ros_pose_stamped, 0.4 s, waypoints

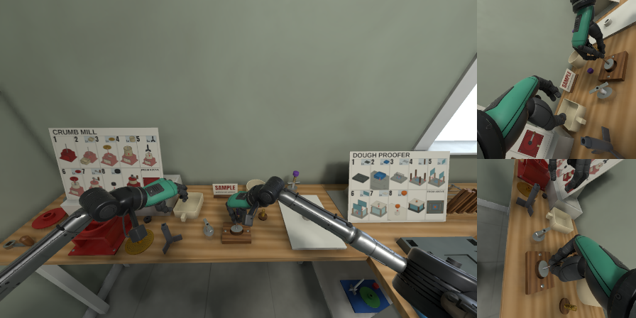R 483 -1 98, 4 0 -100, 54 84 2, 0, tips 15 39 124, 24 49 125, 6 53 125, -10 41 63, -22 39 58. L 488 203 179, 39 -2 -92, -66 69 -29, 36, tips 15 -21 124, 24 -72 125, 7 -72 125, -10 -40 66, -21 -39 59. Base. Camera 115 -1 595, 84 -1 -54, -1 -100 0
right_pose: {position: {x: 0.4832, y: -0.0011, z: 0.0978}, orientation: {x: 0.281, y: 0.959, z: 0.006, w: 0.019}}
right_gripper: {position: 0.0000}
right_thumb: {thumb_x: 0.0148, thumb_y: 0.0385, thumb_z: 0.1242}
right_index: {index_x: 0.0239, index_y: 0.0494, index_z: 0.1255}
right_middle: {middle_x: 0.0060, middle_y: 0.0530, middle_z: 0.1251}
right_ring: {ring_x: -0.0098, ring_y: 0.0408, ring_z: 0.0632}
right_little: {little_x: -0.0216, little_y: 0.0391, little_z: 0.0577}
left_pose: {position: {x: 0.4884, y: 0.2030, z: 0.1786}, orientation: {x: -0.385, y: 0.901, z: -0.087, w: 0.179}}
left_gripper: {position: 0.0358}
left_thumb: {thumb_x: 0.0150, thumb_y: -0.0214, thumb_z: 0.1242}
left_index: {index_x: 0.0235, index_y: -0.0723, index_z: 0.1251}
left_middle: {middle_x: 0.0067, middle_y: -0.0721, middle_z: 0.1251}
left_ring: {ring_x: -0.0101, ring_y: -0.0401, ring_z: 0.0660}
left_little: {little_x: -0.0211, little_y: -0.0394, little_z: 0.0593}
base: {forward: 0.0000, left: 0.0000, turn_left: 0.000}

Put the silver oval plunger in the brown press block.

right_pose: {position: {x: 0.4827, y: -0.0011, z: 0.0816}, orientation: {x: 0.282, y: 0.959, z: 0.006, w: 0.018}}
right_thumb: {thumb_x: 0.0150, thumb_y: 0.0408, thumb_z: 0.1236}
right_index: {index_x: 0.0231, index_y: 0.0486, index_z: 0.1246}
right_middle: {middle_x: 0.0059, middle_y: 0.0519, middle_z: 0.1243}
right_ring: {ring_x: -0.0099, ring_y: 0.0410, ring_z: 0.0631}
right_little: {little_x: -0.0214, little_y: 0.0391, little_z: 0.0576}
left_pose: {position: {x: 0.4885, y: 0.2031, z: 0.1786}, orientation: {x: -0.385, y: 0.901, z: -0.087, w: 0.179}}
left_gripper: {position: 0.0361}
left_thumb: {thumb_x: 0.0151, thumb_y: -0.0209, thumb_z: 0.1239}
left_index: {index_x: 0.0235, index_y: -0.0725, index_z: 0.1251}
left_middle: {middle_x: 0.0066, middle_y: -0.0729, middle_z: 0.1248}
left_ring: {ring_x: -0.0102, ring_y: -0.0403, ring_z: 0.0663}
left_little: {little_x: -0.0208, little_y: -0.0394, little_z: 0.0593}
